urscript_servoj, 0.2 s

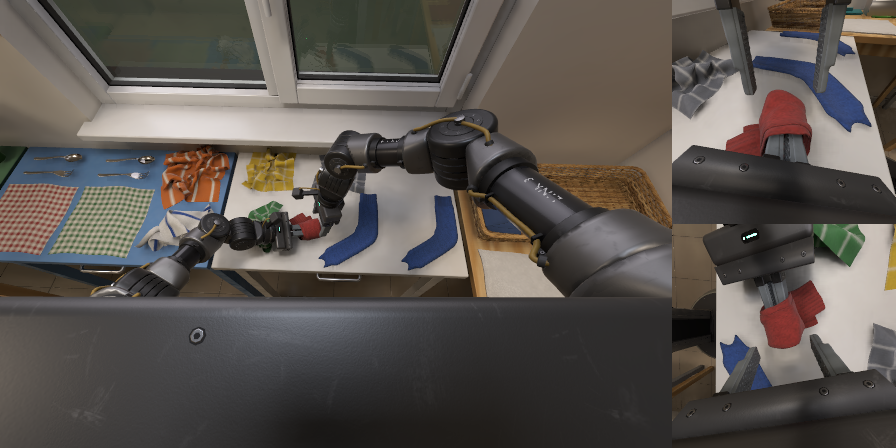R joints 67 -4 -113 61 -49 -1 -130, 476 49 866, -8 25 -97, 96 28 0, 70. L joints 17 19 -34 58 -50 11 163, 468 82 821, 25 -87 -43, -96 -17 -23, 4. Torso joints 930. Base. Head 0 64. Camera 111 -1 1604, 44 0 -90, 0 -100 0
servoj([1.1728, -0.0690, -1.9699, 1.0729, -0.8619, -0.0092, -2.2727]) # right
rq_move(92) # right
servoj([0.3030, 0.3362, -0.5864, 1.0196, -0.8709, 0.1875, 2.8450]) # left
rq_move(247) # left
set_torso([0.930])
set_base([0.000, 0.000, 0.0000])
set_head([0.0011, 1.1207])

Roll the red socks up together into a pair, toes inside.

servoj([1.1368, -0.1542, -2.0179, 0.9431, -0.8815, -0.0121, -2.2747]) # right
servoj([0.3021, 0.3365, -0.5868, 1.0243, -0.8650, 0.1782, 2.8419]) # left
rq_move(244) # left
set_base([0.000, 0.000, 0.0003])
